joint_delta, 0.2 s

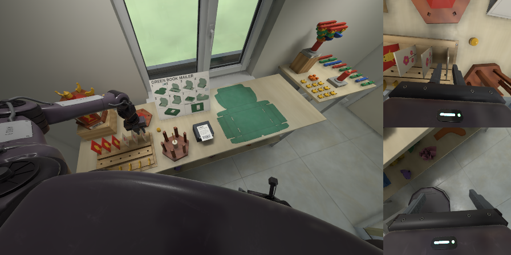R joints -60 5 10 133 -18 -52 17, 230 -259 140, 34 0 -94, 0 -100 0, 110. L joints 61 64 -92 82 -60 -8 -45, 434 411 123, 0 0 -100, 50 -87 0, 26. Torso joints 834. Base. Camera 119 17 822, 51 11 -85, 22 -98 0

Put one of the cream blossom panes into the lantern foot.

L500499500499499501500474 B500500500
